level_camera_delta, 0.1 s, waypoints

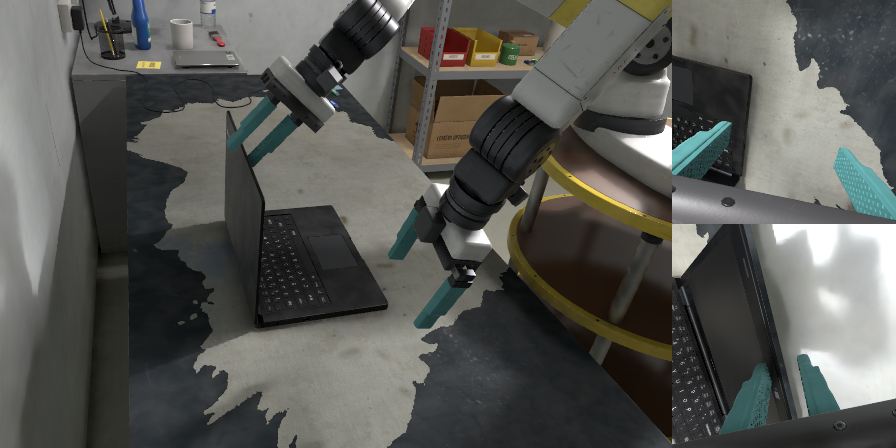R -109 381 796, -65 73 -21, -69 -68 -22, 30. L 149 483 618, -27 95 17, 25 23 -94, 110. Camera 1323, 5 54 84, 100 -9 0

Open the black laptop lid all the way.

R477500493498499509499 L500500500
